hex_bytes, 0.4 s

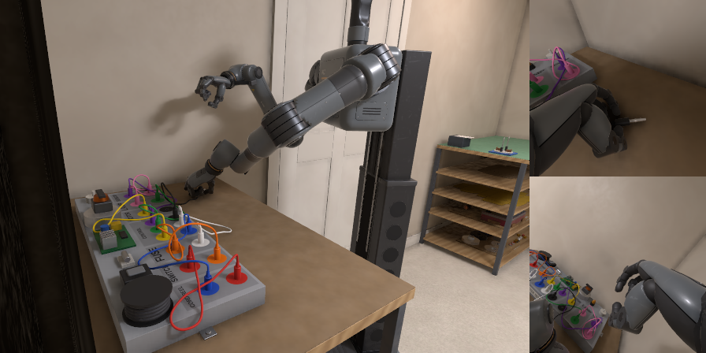R -200 74 1125, -32 83 -45, -52 -55 -65, 9, tips 17 29 108, 26 64 109, 6 44 75, -13 40 67. L -222 405 1121, 3 91 42, 98 -11 16, 9, tips 17 -28 108, 26 -64 109, 6 -44 75, -13 -40 67. Base. Camera 408, 1 28 96, 100 -4 0

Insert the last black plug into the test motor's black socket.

800800800800800800E7A8008008008008008008008008008008008007E27FF839800800800E69800800800800800800800800800800800800800800800
